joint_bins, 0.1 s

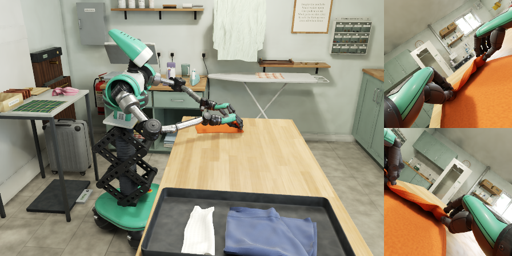R joints 56 33 -53 83 0 -24 55, 728 -102 180, 66 20 -72, 69 23 69, 0, tips 25 43 122, 27 59 127, 4 52 125, -13 48 122, -28 50 110. L joints 76 40 -86 94 -16 -37 94, 686 69 177, 66 -20 -72, -69 21 -69, 0, tips 14 -42 124, 21 -51 126, 4 -51 125, -13 -47 122, -28 -49 109. Torso joints 218. Base. Camera 672 -1921 879, -12 92 -37, 99 13 0

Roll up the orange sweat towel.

128 130 127 131 131 125 127 0 128 128 128 128 128 128 128 128 128 128 128 128 128 128 128 128 129 128 129 128 127 128 0 128 128 128 128 128 128 128 128 128 128 128 128 128 128 128 128 128 128 128
